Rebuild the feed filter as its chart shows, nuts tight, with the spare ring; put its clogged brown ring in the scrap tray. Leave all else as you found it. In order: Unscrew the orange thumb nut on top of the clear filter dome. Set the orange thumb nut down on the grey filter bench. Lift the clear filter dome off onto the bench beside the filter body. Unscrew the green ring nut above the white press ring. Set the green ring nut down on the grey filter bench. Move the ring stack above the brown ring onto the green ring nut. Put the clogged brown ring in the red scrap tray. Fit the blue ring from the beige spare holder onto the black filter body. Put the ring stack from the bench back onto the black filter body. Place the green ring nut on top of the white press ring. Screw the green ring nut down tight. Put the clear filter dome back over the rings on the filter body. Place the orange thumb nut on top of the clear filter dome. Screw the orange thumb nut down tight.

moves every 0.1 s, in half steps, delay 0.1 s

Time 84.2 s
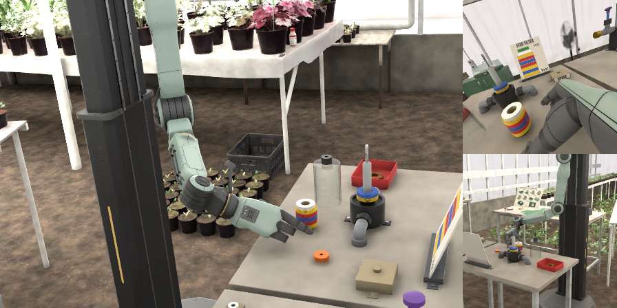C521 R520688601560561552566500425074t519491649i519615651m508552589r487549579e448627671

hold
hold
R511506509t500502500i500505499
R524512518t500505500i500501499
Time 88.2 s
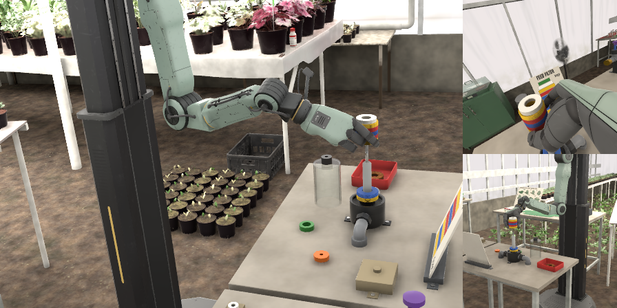C521 R572637613570562536545500411031t519522649i519590650m508554576r487551567e454627675

R499532502499500497500
R499548502t501515498i501486498
R497560501t502517497i502484497
R499560502i502483497
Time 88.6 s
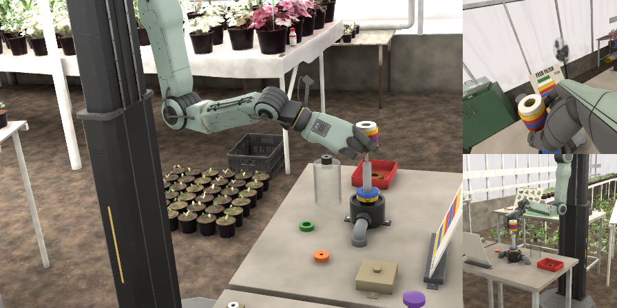C521 R572644613571561535545499411031t519522649i519590650m508554575r487551567e453628676

R500556500i502484497
R500564500t501516498i502484498
R498574499
R498570499
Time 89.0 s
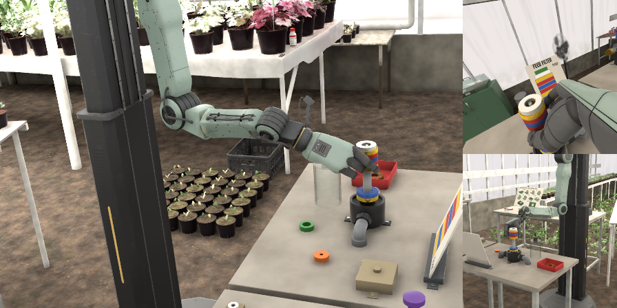C521 R572658614571561536545499411031t520523649i519590650m508554575r487551567e452628677

R500556500t501513498i502487498
R500540500t501510498i502490498
R500526500t501508499i502492499
R498512499t501507499i501493499m500500501r500500501
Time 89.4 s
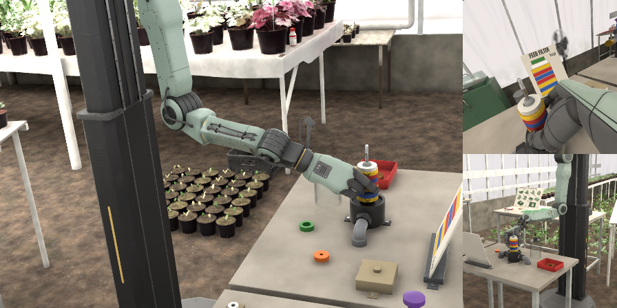C521 R572671614571561536545499411031t519522649i519590650m508554575r487551567e452628676

Rt501511499i501490499
R499502502t501515498i502485498
Ri502485498
Rt500511498i501489498
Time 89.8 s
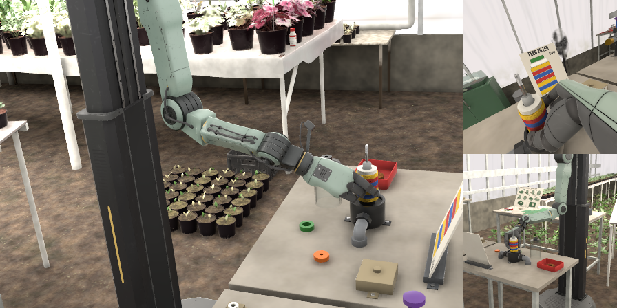C521 R572672613571561535545499411031t520523649i520591650m508554576r487551568e453628676

Rt500503500i500496500
R500500500500498500500t500499500i500501500
hold
R500502500500502500500t500499500i500501500
R500500500t500499500i500501500
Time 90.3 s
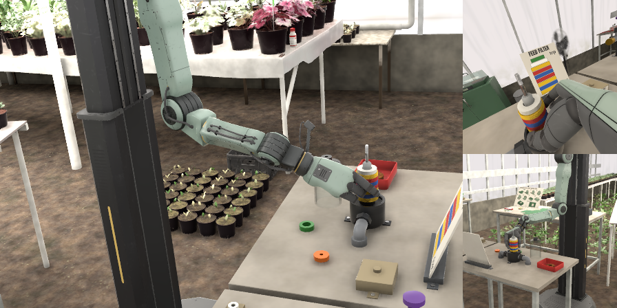C521 R572672614571561536546499411033t520521649i520592650m508554576r487551568e453628676

Rt500497500i500503500
Rt500493500i500506500m500499504r500499503
R498498499t500491500i500509500m500499507r500499506
R486496492t500490500i500510500m500500507r500499506
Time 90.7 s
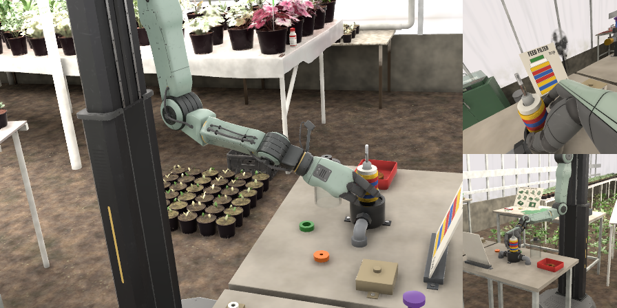C521 R572672614571561535545499411038t520518649i520596650m508554577r487551569e452628676

R471494486499500502500t500492500m500500507r500499506
R458490481498498503500m500499506r500499505
R453490481496494507500t499498500r500499504
R459494486493488512500m500500502r500499503
